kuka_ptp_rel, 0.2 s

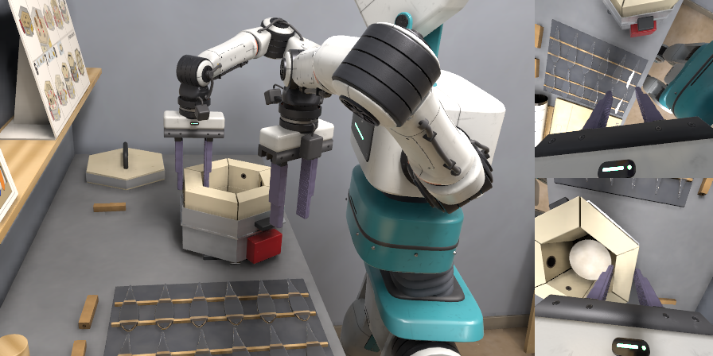R joints 111 27 -109 91 -72 80 139, 486 -119 1007, 0 0 -100, 98 18 0, 47. L joints 138 41 -111 134 -55 77 32, 278 140 1077, 0 0 -100, -77 -64 0, 53. Torso joints 389. Base. Camera 342 937 1493, -2 -92 -40, -100 -1 7

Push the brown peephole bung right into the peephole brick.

R: PTP_REL {A1 0.80, A2 0.01, A3 0.56, A4 -0.37, A5 0.74, A6 1.06, A7 -0.29}
R: GRIP(54.3)
